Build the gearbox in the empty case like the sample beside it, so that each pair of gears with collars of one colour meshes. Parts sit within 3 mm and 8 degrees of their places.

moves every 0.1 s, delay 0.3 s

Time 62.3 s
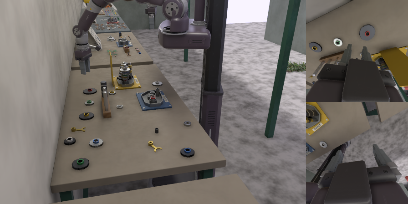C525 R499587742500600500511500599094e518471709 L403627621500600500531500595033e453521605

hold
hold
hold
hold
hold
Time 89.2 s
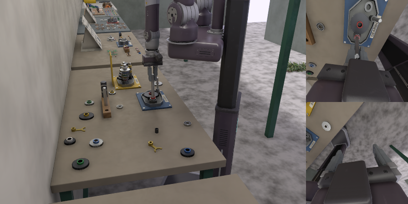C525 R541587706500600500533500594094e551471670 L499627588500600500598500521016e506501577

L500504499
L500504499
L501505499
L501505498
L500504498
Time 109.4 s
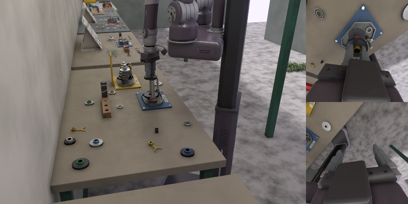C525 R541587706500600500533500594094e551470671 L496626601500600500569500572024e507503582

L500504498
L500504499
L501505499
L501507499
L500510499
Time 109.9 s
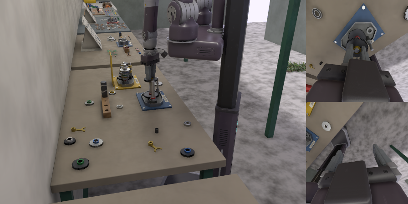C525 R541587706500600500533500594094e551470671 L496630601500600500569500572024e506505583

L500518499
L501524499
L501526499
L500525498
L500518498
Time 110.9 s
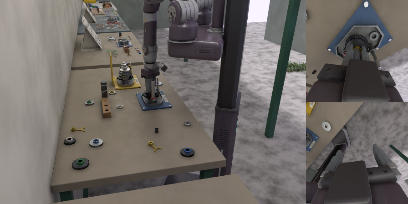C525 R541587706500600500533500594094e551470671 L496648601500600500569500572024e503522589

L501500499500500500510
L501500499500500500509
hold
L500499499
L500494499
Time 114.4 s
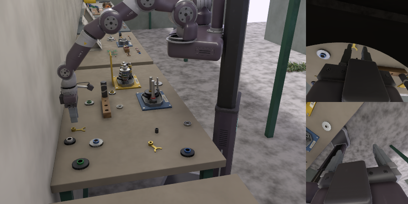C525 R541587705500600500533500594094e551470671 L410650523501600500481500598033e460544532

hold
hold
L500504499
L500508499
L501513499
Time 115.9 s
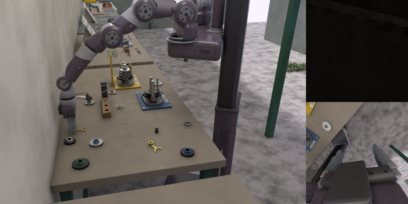C525 R541587705500600500533500594094e551470671 L408660521500600500479500598033e460558530

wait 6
L502491502500501500500
L505484504500503500500
L512480510500508500500
L520479516500513500500
L524480521500516500500
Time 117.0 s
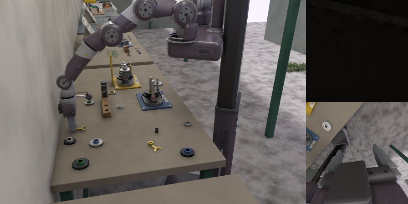C525 R541587705500600500533500594094e551470671 L408658522500600500480500598019e460556530

Re500500501 L526483522500518499500e510473513
L526486522500519499500
L526488522501519499500
L526489522501518499500
L526489522500518499500
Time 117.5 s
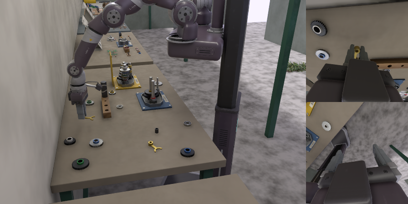C525 R541587705500600500533500594094e551470671 L419649532499600499507501600019e463539535

L526489522500518499500
L526489522501519499500
L526489522501519499500
L525490522500518500500
L525490522500518500500
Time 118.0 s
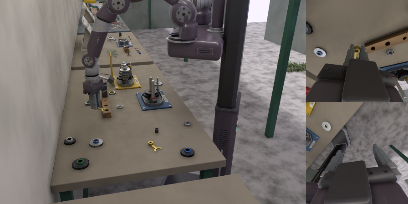C525 R541587705500600500533500594094e551470671 L433643544500600499541501591019e468527543

L526489522501518499500
L525489522501518499500
L525490522501518499500
L525490521500518499500
L526489521500519500500
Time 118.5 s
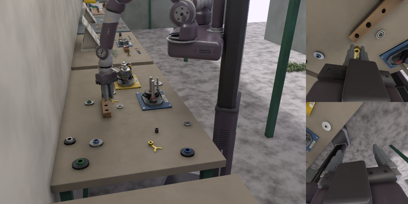C525 R541587705500600500533500594094e551470671 L446637557500600500570501572019e475518551

L526490521501518500500
L525490521501518499500
L525490521500518499500
L525489522500518499500
L525489522501519499500
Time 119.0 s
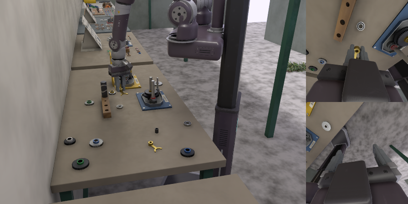C525 R541587706500600500533500594094e551470671 L460632569499600499590501544019e483510560

L525489522501519499500e519491513
L524490521501518500500e520491511
L525490521501518500500e521491511
L525489522500518499500
L525490522500518499500
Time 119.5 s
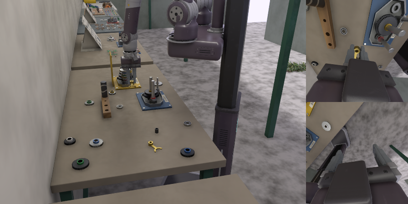C525 R541587706500600500533500594094e551470671 L473627582500600499599500510019e492504568

L524490522501519499500
L524491521501519499500
L525492522500518499500
L525493522500518499500
L524495522501518499500
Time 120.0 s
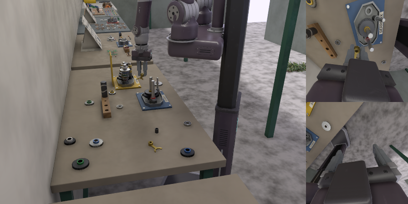C525 R541587706500600500533500594094e551470671 L487621594499600500597501475019e503499574

L524497521501518499500
L522502520501517499500
L520506518500515499500
L513510512500510500500
L507511506501505500500
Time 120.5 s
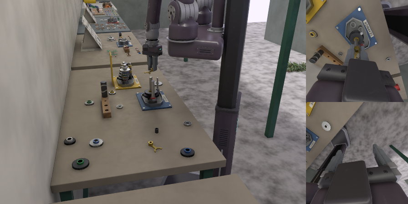C525 R541587706500600500533500594094e551470671 L500619606500600499583500444019e512498581

L503507502
hold
hold
hold
hold
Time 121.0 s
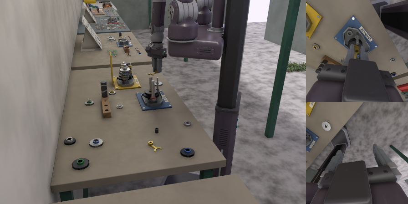C525 R541587706500600500533500594094e551470671 L505624611500600500575500434019e515502586

hold
hold
L499500499
hold
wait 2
L502507498500501499500
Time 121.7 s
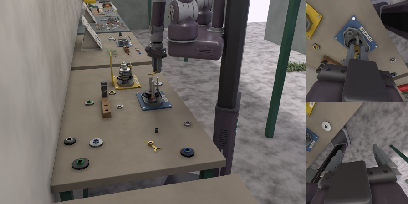C525 R541587706500600500533500594094e551470671 L505624611500600500575500434019e515502586

L503514498
L503515498
L501513499501500500500
L501510499
L500506499
L500505498
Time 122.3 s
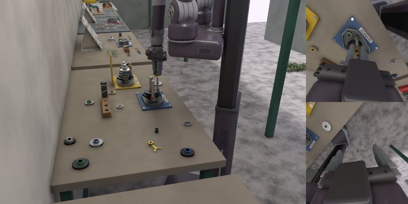C525 R541587706500600500533500594094e551470671 L506629611501600500575499434019e514506588

L500505498
L500505499
L500505499
L501505499
L501505499
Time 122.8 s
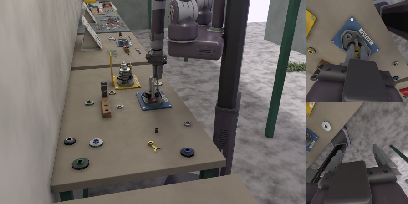C525 R541587706500600500533500594094e551470671 L506633611501600500575500434019e513510590

L500506499
L500507499
L500513499
L500519498
L500517499
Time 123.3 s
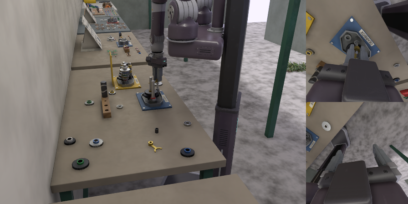C525 R541587706500600500533500594094e551470671 L506637611501600500575499434019e513513591

L501513499
L501508499
L500506498
hold
hold
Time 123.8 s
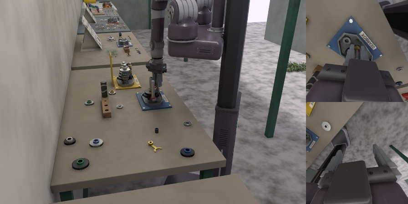C525 R541587706500600500533500594094e551470671 L506645611501600500575499434019e512520594

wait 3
L501500498
hold
hold
L500500498500500500510
L500500498500500500509
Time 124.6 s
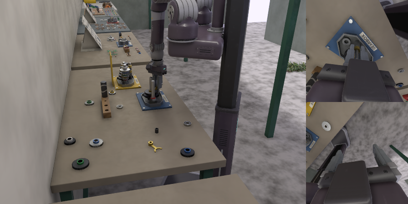C525 R541587706500600500533500594094e551470671 L506647611501600500575500434019e511522594

hold
hold
L500497499
L501490499
L501480499
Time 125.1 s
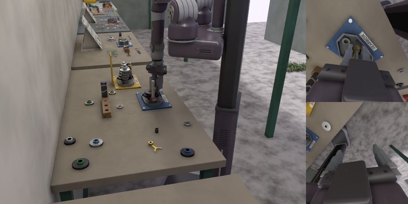C525 R541587706500600500533500594094e551470671 L506647611501600500575500434028e511522594

L500466499
L498458499
L493462498500497500500
L483470497500494500500e495478483
L468479495499488500500
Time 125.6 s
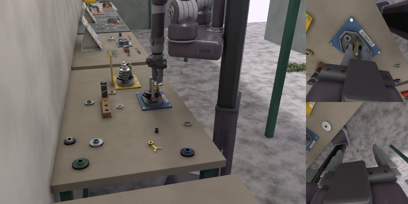C525 R541587706500600500533500594094e551470671 L506636611500600501575500434028e512514592

L456485493499483500517
L449491492499481500500
L447496491499481500500
L447500491500481501500
L447502491500480501500
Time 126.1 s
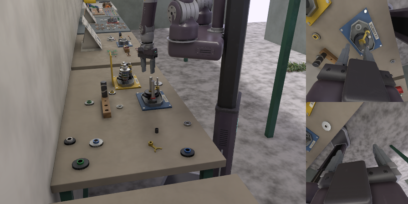C525 R541587705500600500533500594094e551470671 L490623608501600501587500450045e507502583

L448503491499481501500
L447503491499481501500
L447503491499481502500
L448504491499481502500
L449505491500481501500
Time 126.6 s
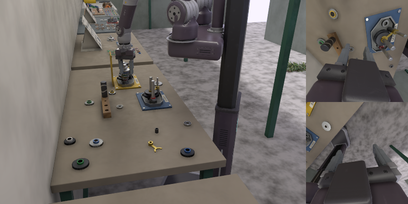C525 R541587706500600500533500594094e551470671 L461623604502600500599498484045e491507579

L454506491500483501500
L467508493500487502500
L481509496500493502500
L492505498500497501500
hold
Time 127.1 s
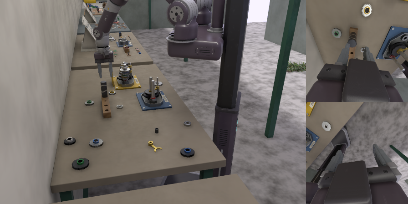C525 R541587706500600500533500594094e551470671 L435626599501600500599499517045e476517576

L501500499
hold
hold
hold
L502505499
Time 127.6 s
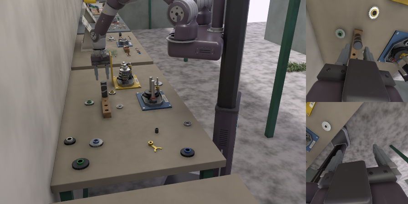C525 R541587706500600500533500594094e551470671 L432628599500600500598500521045e473520575

L503511500
L502517500
L501521499
L501518499
L501511499
L501504499
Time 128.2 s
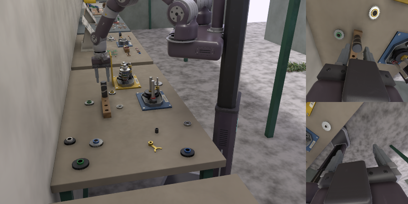C525 R541587706500600500533500594094e551470671 L432633599500600500598500521045e473524576

L501501499
hold
L500499499500500500460
L500499499500500500460
L500499499500500500463
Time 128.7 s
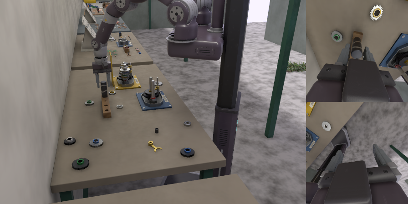C525 R541587706500600500533500594094e551470671 L433639599500600500598500521045e472529577

hold
hold
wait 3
L501492498
L501485499
L505479500
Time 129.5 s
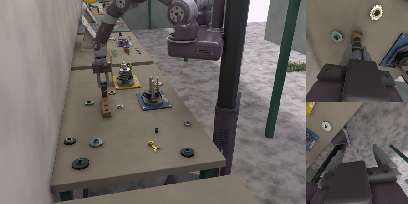C525 R541587706500600500533500594094e551470671 L432639599500600499598500521032e472529577

L513477502
L527480506
L539486509
L546491511e525484507
L548494511
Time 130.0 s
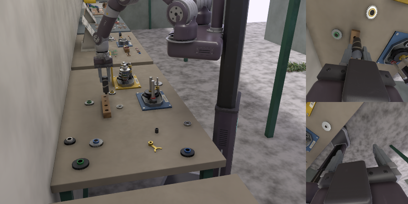C525 R541587706500600500533500594094e551470671 L436631600500600500598500521032e474522577

L550497511
L549498511
L549498511500500500500
L549497511
L549498512
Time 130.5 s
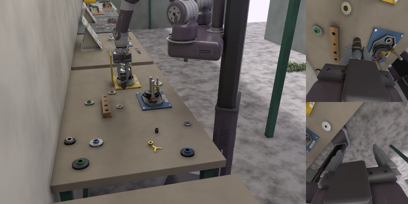C525 R541587706500600500533500594094e551470671 L462628607500600499598500521032e488513581

L548499512
L545502510
L541506509
L527508506
L514509502
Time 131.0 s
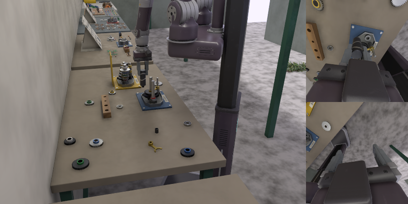C525 R541587706500600500533500594094e551470671 L488629615499600500598501521032e502509588

L505505500
hold
hold
hold
L501498499
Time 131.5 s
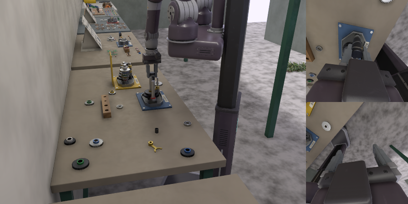C525 R541587706500600500533500594094e551470671 L498633617500600500598500521032e509512592

L501500499
L501503499
L501504499
L501503499
L501503498
L501503498
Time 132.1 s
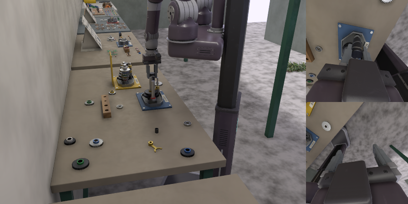C525 R541587706500600500533500594094e551470671 L498634617500600500598500521032e509513592

L501503499
L501503499
L501503499
L500502499
L500502499
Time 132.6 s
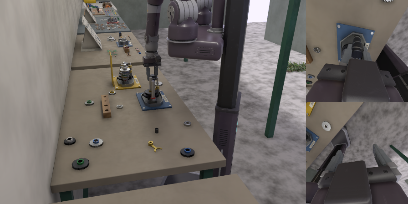C525 R541587706500600500533500594094e551470671 L498637617500600500598500521032e509515593

L501503499
L501503499
hold
hold
L500500499500500500510
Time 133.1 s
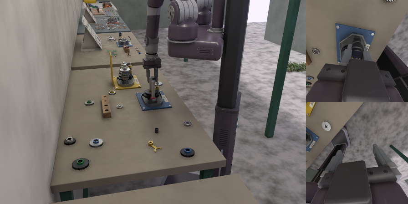C525 R541587706500600500533500594094e551470671 L498640617500600500598500521032e508518594

L500500499500500500508
hold
hold
L501497498
L501490498
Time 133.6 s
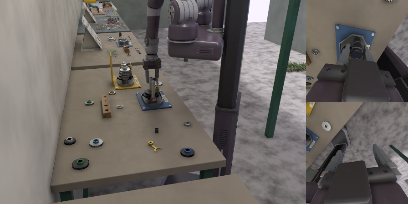C525 R541587706500600500533500594094e551470671 L498641617500600499598500521040e508519595

L500483498
L499476499
L495474500
L484478502500498500500
L473488503500496500500
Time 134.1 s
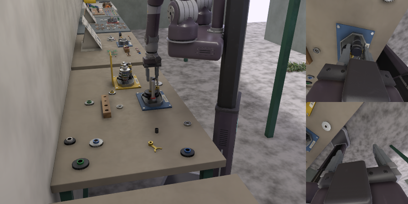C525 R541587706500600500533500594094e551470671 L498637617500600500598500521040e509515593

L461499505500495500500
L453507507500494500500
L451513507500494500500
Re500500501 L452516507500494501500e474528501
L452518507500494501500
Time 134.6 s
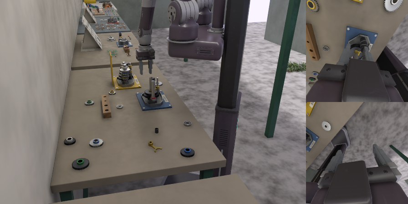C525 R541587705500600500533500594094e551470671 L487629619500600500597500526040e503510590

L452518506500494501500
L453519506501494501500
L454521506501494502500
L457523506500494502500
L464523505500495501500
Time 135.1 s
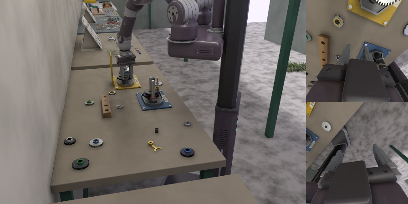C525 R541587706500600500533500594094e551470671 L460638623501600499593499537040e487525591

L477520503501497501500
L489515501
L496507500
hold
hold
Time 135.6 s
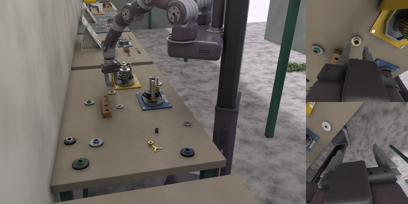C525 R541587706500600500533500594094e551470671 L439650626501600499589499545040e477545591

L501500499
hold
hold
L502502499
L503505500
